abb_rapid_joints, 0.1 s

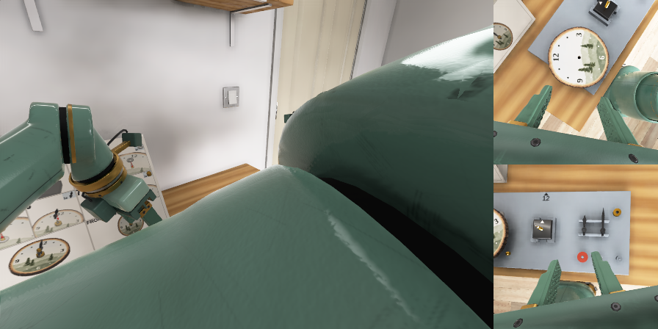R joints 72 43 -79 125 -161 102 33, 446 -133 195, 40 11 -91, 25 -97 -1, 44. L joints 55 59 -50 107 -124 94 -57, 471 261 204, 15 -38 -91, -93 -37 0, 66. Torso joints 379. Base. Camera 85 354 483, 68 -61 -41, -66 -75 3
T_ROB_R: MoveAbsJ [71.6,42.8,-78.6,124.8,-160.7,102.2,33.3], vmax, fine, tool0;
T_ROB_R: g_MoveTo 44.0;
T_ROB_L: MoveAbsJ [54.6,59.1,-49.6,107.0,-124.1,93.8,-57.3], vmax, fine, tool0;
T_ROB_L: g_MoveTo 65.6;
Set_torso [378.7];
Set_base [0.0,0.0,0.0];

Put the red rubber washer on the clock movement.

T_ROB_R: MoveAbsJ [72.9,43.2,-78.4,126.3,-160.9,103.3,33.6], vmax, fine, tool0;
T_ROB_L: MoveAbsJ [55.4,60.3,-49.2,108.7,-123.5,93.7,-56.6], vmax, fine, tool0;
Set_torso [353.3];
